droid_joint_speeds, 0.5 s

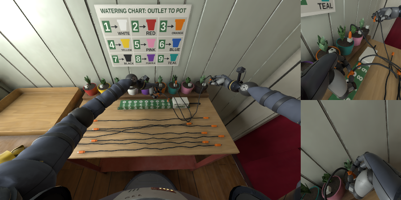R joints 71 68 -87 78 108 -11 47, 687 -403 167, 47 71 -52, 83 -56 -1, 2, tips 17 35 106, 18 58 108, 6 45 63, -10 43 55, -22 42 50. L joints 59 15 -59 63 89 -56 6, 606 -61 93, -39 -50 -77, -80 60 2, 2, tips 17 -34 106, 19 -57 108, 7 -45 63, -10 -43 56, -22 -42 51. Torso joints 681. Base. Head 0 48. Camera 129 0 591, 67 0 -74, 0 -100 0

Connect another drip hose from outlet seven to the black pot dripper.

[-0.20, -0.18, 0.15, -0.18, 0.13, 0.21, -0.07, 1.00, 0.000, -0.002, 0.000, 0.000, 0.000, 0.000, 0.000, 0.000, 0.000, 0.000, 0.000, 0.000, 0.000, 0.000, 0.000, -0.15, -0.14, 0.26, -0.46, 0.41, -0.12, -0.45, 1.00, 0.000, 0.003, 0.001, -0.001, -0.003, 0.001, 0.000, 0.000, 0.000, 0.000, 0.000, 0.000, 0.000, 0.000, 0.000, 0.000, 0.000, 0.000, 0.000, 0.00, 0.00]
